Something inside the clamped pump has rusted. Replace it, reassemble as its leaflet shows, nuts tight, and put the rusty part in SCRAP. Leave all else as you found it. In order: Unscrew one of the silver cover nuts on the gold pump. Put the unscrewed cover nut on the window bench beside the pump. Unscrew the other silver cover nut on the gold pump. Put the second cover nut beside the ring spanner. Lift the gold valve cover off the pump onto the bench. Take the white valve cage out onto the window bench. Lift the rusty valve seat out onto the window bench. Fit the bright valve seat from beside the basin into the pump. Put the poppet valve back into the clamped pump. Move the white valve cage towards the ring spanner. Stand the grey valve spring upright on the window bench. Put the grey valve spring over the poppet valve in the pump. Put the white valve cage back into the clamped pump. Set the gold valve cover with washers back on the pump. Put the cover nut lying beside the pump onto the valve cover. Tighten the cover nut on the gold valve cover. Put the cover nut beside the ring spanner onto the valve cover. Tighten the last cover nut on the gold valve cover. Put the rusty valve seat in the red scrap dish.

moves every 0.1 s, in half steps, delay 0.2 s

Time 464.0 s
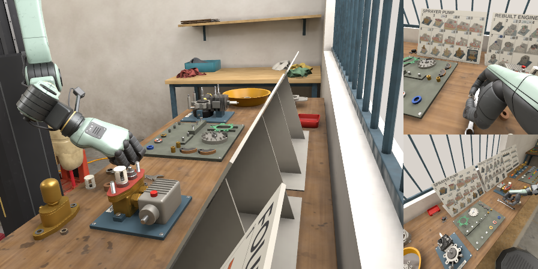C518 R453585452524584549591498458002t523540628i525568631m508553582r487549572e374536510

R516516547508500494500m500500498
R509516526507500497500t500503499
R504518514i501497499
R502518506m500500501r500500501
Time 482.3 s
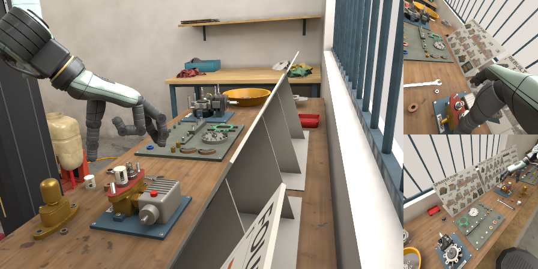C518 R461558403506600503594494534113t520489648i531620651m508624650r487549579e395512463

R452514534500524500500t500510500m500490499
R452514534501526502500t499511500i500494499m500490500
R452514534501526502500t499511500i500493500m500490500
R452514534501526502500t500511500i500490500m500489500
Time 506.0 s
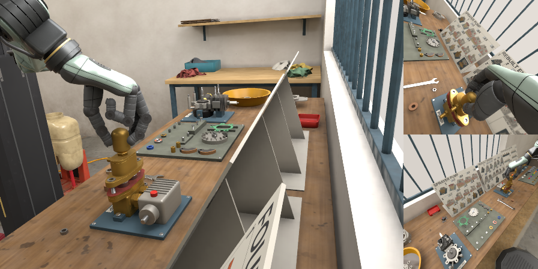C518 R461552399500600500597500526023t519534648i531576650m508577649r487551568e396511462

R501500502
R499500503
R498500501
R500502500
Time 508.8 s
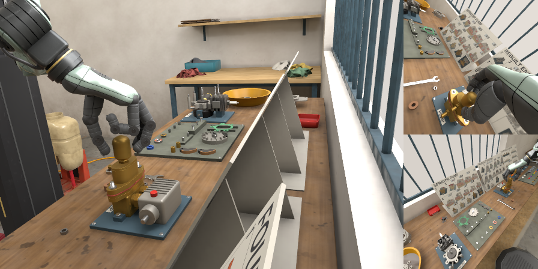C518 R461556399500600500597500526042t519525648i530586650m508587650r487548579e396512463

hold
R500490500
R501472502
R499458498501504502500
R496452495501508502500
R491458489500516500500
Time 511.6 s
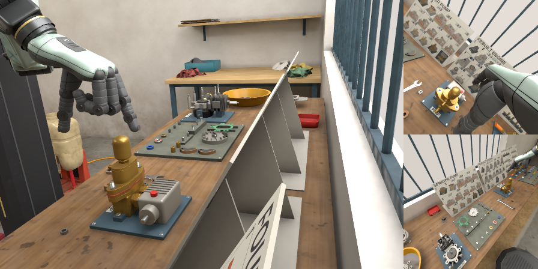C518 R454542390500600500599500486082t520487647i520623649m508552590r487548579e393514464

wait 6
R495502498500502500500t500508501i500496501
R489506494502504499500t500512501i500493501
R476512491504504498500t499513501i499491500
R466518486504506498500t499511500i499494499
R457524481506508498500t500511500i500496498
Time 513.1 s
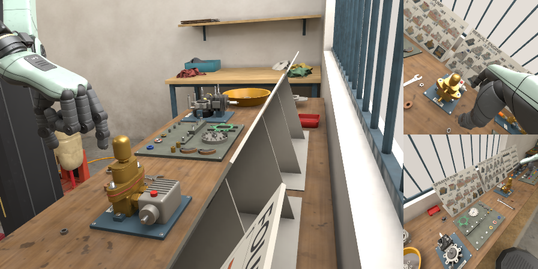C518 R441549385504600506597498477047t519513647i519606650m508552590r487548579e385515463

R452532479506510498500t502505488i502491485
R460532483504508498500t501506494i502492486
R470530487504506498500t500508498i502491492
R482524493502504499500t500510499i501491497
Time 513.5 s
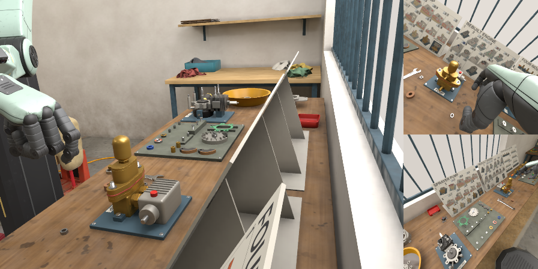C518 R431556381506599511595497470030t522523630i521591634m508552590r487548579e380515461

R493516499i501490499
R498510501i501495500
Rt501500500i501495500
Rt500499500
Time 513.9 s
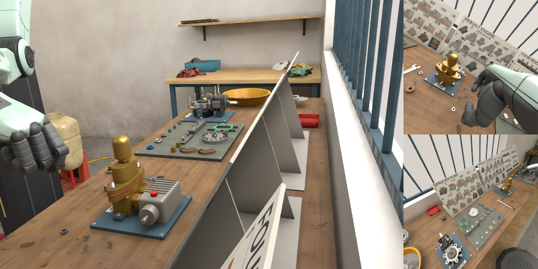C518 R429560380507599512595497468015t522532629i523580631m508552590r487548579e379515461

Rt500501500
Rt500504500
R500502500t500502499i500497499
R500514500t501506497i501493497m500500497r500501497e500514500
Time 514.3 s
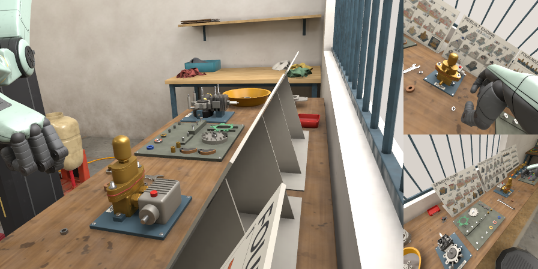C518 R429560379507599512595497468012t522534629i524577631m508552590r487548579e379515461

R500530500t500501500i499500500m500501500r500500501e500532500
R500544500m500500501r500500501e500542500
R502552499i499504502e500542500
R500546500e500540500
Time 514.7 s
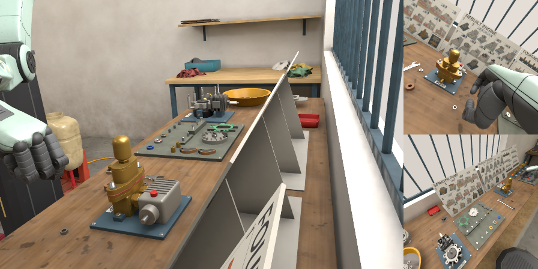C518 R429566379507599512595497468008t523536628i524576630m508553589r487548579e379521461

R501538502e500540500
R501538502e500540500
R500540500e500540500
R500538500e500540500
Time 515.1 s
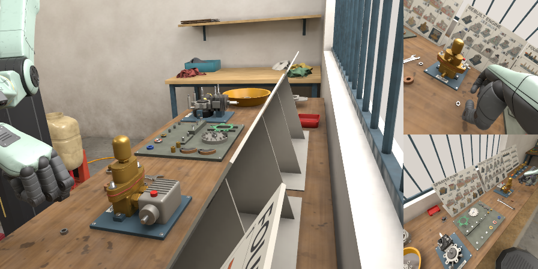C518 R429576380507599512595497468010t523536629i523577631m508552590r487548580e379530462

R500538500e500540500
R500532500e500540500
R500516500e499528498
hold
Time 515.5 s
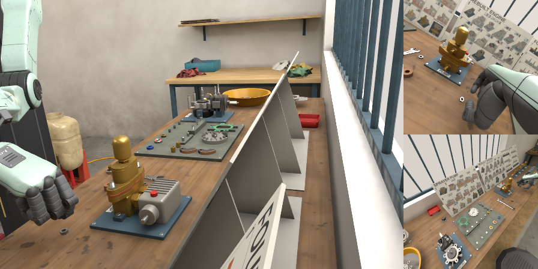C518 R429585379507599512595497468010t523536629i523577631m508552590r487548580e379539461

hold
hold
hold
R498502501503500501500
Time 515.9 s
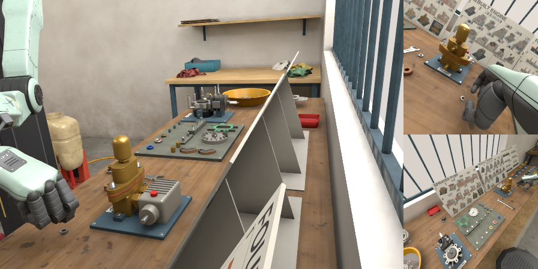C518 R429585379507599512595497468010t523536629i523577631m508552590r487548580e379540461

hold
hold
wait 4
R509510505500492500500
R517520508499484498500
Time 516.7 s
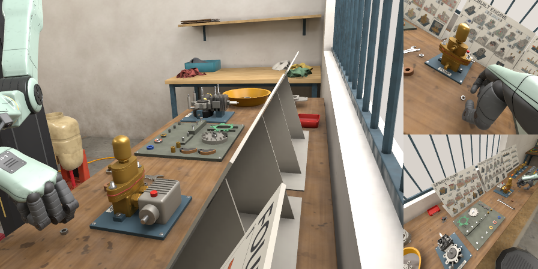C518 R429585380507599513595498468010t523536629i523577631m508552590r487548580e379540461

R517526508499482498500
R514528507500484500500
R509528505
R503524501
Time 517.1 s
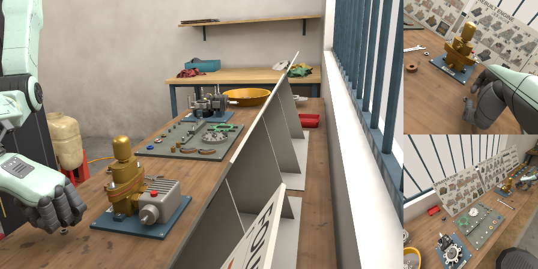C518 R431590381506599513598497479010t523536629i523577631m508552590r487548580e381537459

R500514500
hold
hold
Rt500502500i501498500
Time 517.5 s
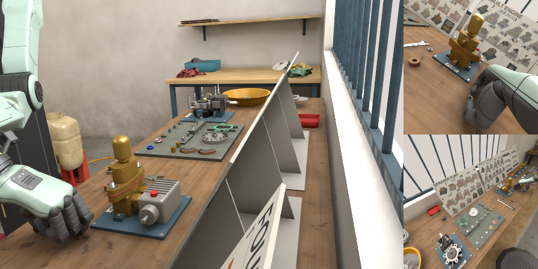C518 R432594381505599513598497481010t523536629i523577631m508552590r487548580e381537458

Rt500505500i501494500
hold
Ri500494500
Ri501494500
Ri501494500
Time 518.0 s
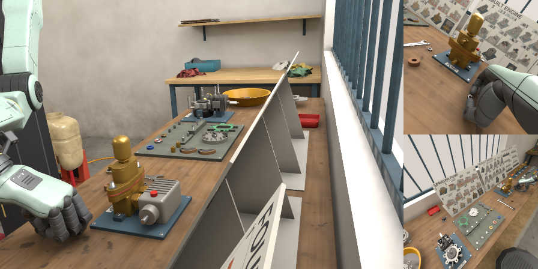C518 R432594381505599513598497481002t523540629i524571631m508552590r487548580e381537458

R501502502t500498500i500499499
Rt500501499i500499498m500500499r500500499
Rt500503498i500498498m500500496r500500497
R500502500r500500496
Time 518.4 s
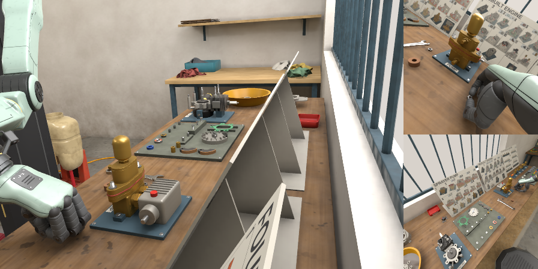C518 R432594381505599513598497481001t522539628i525568631m508552589r487549579e381537459

Rt500504499i500497499m500500496
Rm500500496r500500497
R500502500r500501497
Ri501496499m500500497r500501497
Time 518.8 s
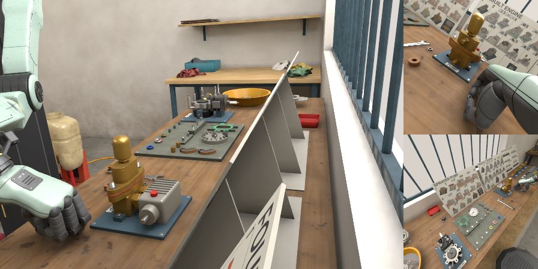C518 R432594381505599513598497481000t522541628i525567630m508553584r487549575e381537459

hold
Rt501505498i501495498m500501497r500501497
hold
Rt501507498i501494497m500500497r500501497
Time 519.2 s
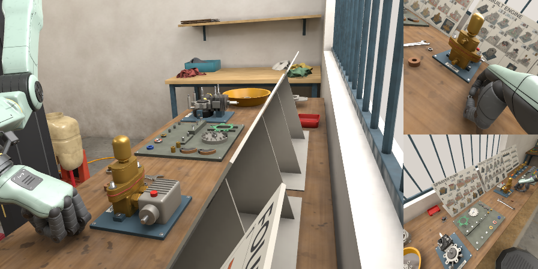C518 R432594381505599513598497481000t522540628i525567631m508553581r487550572e381537459

Rm500500497
Rr500501498
R500502500
hold
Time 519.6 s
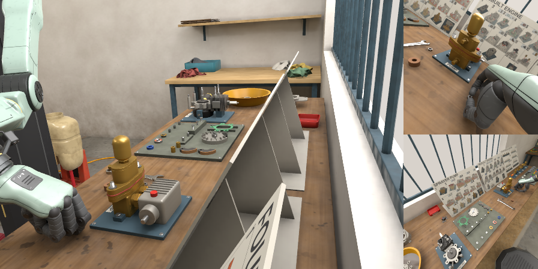C518 R432594381505599513598497481000t523541628i525567631m508553577r487551568e381537459

hold
R500494500
R500486500
R500478500
R498468501500502500500
